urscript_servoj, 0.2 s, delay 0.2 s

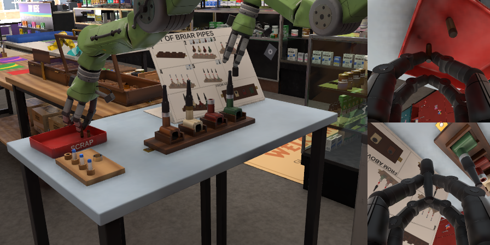R joints 12 -9 53 70 152 127 -7, 544 -226 184, 24 24 -94, -71 71 0, 6, tips 19 -12 145, 18 11 146, -18 5 145, -18 -4 144. L joints 0 43 -2 38 148 71 104, 713 245 46, 33 18 -93, -50 87 0, 4, tips 18 9 147, 18 -10 147, -18 -6 145, -18 5 145. Torso joints 830. Base. Camera -317 713 401, 72 -61 -32, -66 -75 -3
servoj([0.2181, -0.1636, 0.9211, 1.2228, 2.6529, 2.2139, -0.1266]) # right
rq_move(242) # right
set_thumb([0.019, -0.012, 0.145]) # right
set_index([0.018, 0.011, 0.146]) # right
set_middle([-0.018, 0.005, 0.145]) # right
set_ring([-0.018, -0.004, 0.144]) # right
servoj([0.0039, 0.7587, -0.0305, 0.6586, 2.5887, 1.2398, 1.8185]) # left
rq_move(248) # left
set_thumb([0.018, 0.009, 0.147]) # left
set_index([0.018, -0.010, 0.147]) # left
set_middle([-0.018, -0.006, 0.145]) # left
set_ring([-0.018, 0.005, 0.145]) # left
set_torso([0.830])
set_base([0.000, 0.000, 0.0000])

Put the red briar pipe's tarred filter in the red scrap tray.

servoj([0.2183, -0.1653, 0.9222, 1.2243, 2.6525, 2.2147, -0.1271]) # right
rq_move(255) # right
set_thumb([0.019, 0.019, 0.126]) # right
set_index([0.018, -0.036, 0.107]) # right
set_middle([-0.018, -0.036, 0.110]) # right
set_ring([-0.018, 0.036, 0.110]) # right
servoj([0.0058, 0.7036, 0.0176, 0.7301, 2.5700, 1.3163, 1.7752]) # left
rq_move(239) # left
set_thumb([0.018, 0.012, 0.146]) # left
set_index([0.018, -0.013, 0.146]) # left
set_middle([-0.018, -0.009, 0.145]) # left
set_ring([-0.018, 0.008, 0.145]) # left
set_base([0.000, 0.000, 0.0001])
